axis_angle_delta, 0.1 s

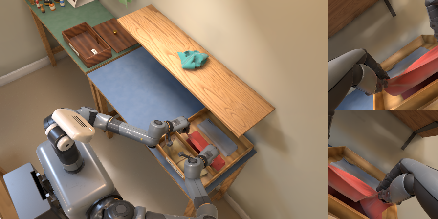R 644 -100 966, 40 12 -91, 90 10 42, 0, tips 13 39 124, 24 48 124, 6 52 125, -13 47 121. L 625 71 962, 41 -8 -91, -91 -1 -41, 0, tips 14 -42 122, 24 -50 125, 6 -51 126, -13 -48 121. Base. Camera 42 -456 2259, 36 44 -82, 82 -57 5

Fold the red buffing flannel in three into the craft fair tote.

right position: 0.4 -0.1 0.3; rotation: 0.33 -0.95 0.00 0.5; thumb: 0.9 3.3 -1.7; index: -0.2 -1.9 -0.9; middle: 0.0 -1.0 -0.5; ring: 0.0 0.1 0.0
left position: 0.3 0.0 0.3; rotation: -0.37 -0.73 0.58 0.9; thumb: 0.7 -2.9 -1.5; index: -0.2 2.0 -1.0; middle: 0.0 1.3 -0.7; ring: 0.0 0.0 0.0
base: 0.0 0.0 0.0
